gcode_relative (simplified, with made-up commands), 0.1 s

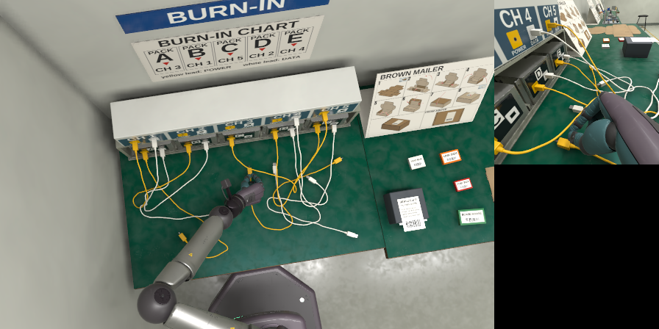R 600 -27 74, 64 -4 -77, -6 -100 0, 0, tips 15 42 124, 17 53 126, 6 44 68, -10 41 60, -22 40 55. Base. Camera 363 34 1581, 18 -4 -98, -17 -99 0

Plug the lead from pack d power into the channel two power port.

G91 G1 X-2.2 Y0.3 Z-5.9 A0.0 B0.0 C0.0 S8.0
M100 (thumb) 0.0 -8.2 0.0
M100 (index) -0.1 7.1 -0.1
M100 (middle) 0.0 0.0 2.0
M100 (ring) 0.0 0.0 2.3
M100 (little) -0.2 0.0 1.5
